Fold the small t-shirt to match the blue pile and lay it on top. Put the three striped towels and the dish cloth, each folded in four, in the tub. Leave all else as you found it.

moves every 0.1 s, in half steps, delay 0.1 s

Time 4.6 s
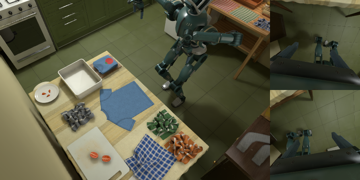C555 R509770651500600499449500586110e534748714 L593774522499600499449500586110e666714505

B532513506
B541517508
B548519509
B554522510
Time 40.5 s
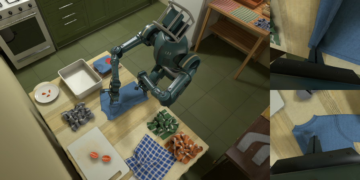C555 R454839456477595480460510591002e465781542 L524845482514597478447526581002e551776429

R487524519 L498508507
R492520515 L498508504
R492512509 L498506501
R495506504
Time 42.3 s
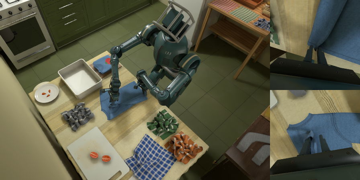C555 R454843459477595480459510591030e464783545 L522844484514597479446525581015e550776430

R513470500 L495458504
R508476504 L498464504
R504486502 L500480503
hold
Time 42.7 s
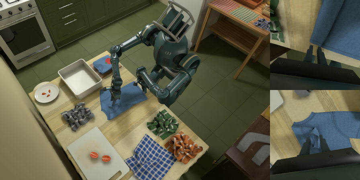C555 R457836459477595480459510591030e464781545 L522834485514597479446525580015e549771430

hold
hold
R498500504e497492503 L500500497500500500524
R493492519 L500494487500502503500
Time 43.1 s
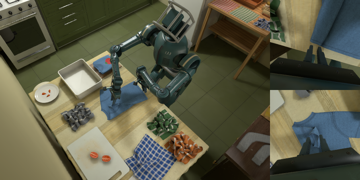C555 R457835459477595480459510591030e463780545 L522833485514597479446525581016e549770430

R484482540503498500500 L500490474502504506500
R476474559506496498500 L496484461505504512500
R474470571506496498500 L493480454506506513500
R476468580506496498500 L487478451506508513500
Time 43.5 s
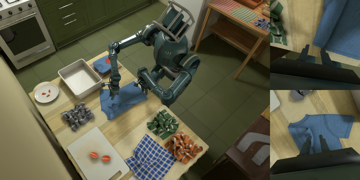C555 R454831468478596482458508590030e460778551 L521831478508598480447521582039e554768426

R479468585507496499500 L482480453506508516500
R485472585509496498500e482476572 L474482456507508518500
R491474586509496498500 L467482457507508518500
R499478587509496498500 L454486457508510519500
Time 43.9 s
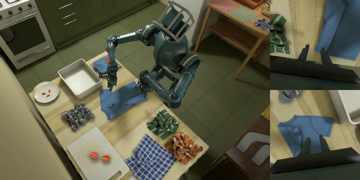C555 R450825486479597485455504589030e455774567 L517827469495599485451510586039e565765418

R512484586509494495500 L440488459508512522500
R526492578508494494500 L428494464504514520500
R538500570505494493500 L418498470498516520500e491500505
R547506563504492492500 L409500482496516517500e471498511
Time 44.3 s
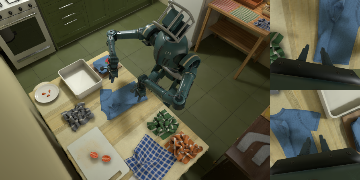C555 R454822503483598489452501587030e455772582 L503824460479597490458500591039e571766415

R551506559502492490500 L407502491496516514500e457498520
R553508555501494492500 L408502499496514514500
R554504549501494492500 L404496504494514515500
R557510546501494492500 L409500516494514515500
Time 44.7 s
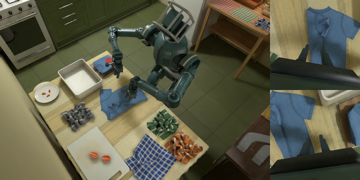C555 R465823516489599489447503585030e456772594 L483824459468594490469499595039e563765419

R555510541501494492500e510496534 L411500525494516515500
R554510533 L418502539495514512500
R553510523 L424504550495510509500
R548514514 L430510556495508507500
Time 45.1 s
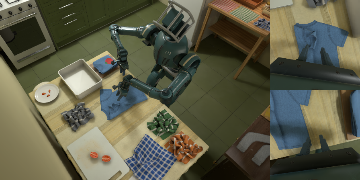C555 R476825523494599489444505583030e458772601 L465824465458590490479501598039e552767427

R546514506 L432512562495508504500
R544514500 L436514564495508504500e446508566
R544514497 L437516565497506505500e447504570
R542518494 L442520564497506505500
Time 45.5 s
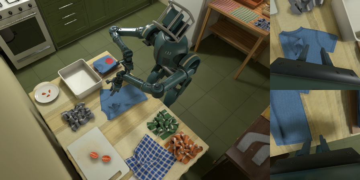C555 R485828525494599490444505583030e458775599 L453826476455589490484503599039e540769440

R538522489 L443522566497508505500
R533528483 L447530565497508505500
R529538481e499520464 L455538561497508505500
R520548483 L467548548
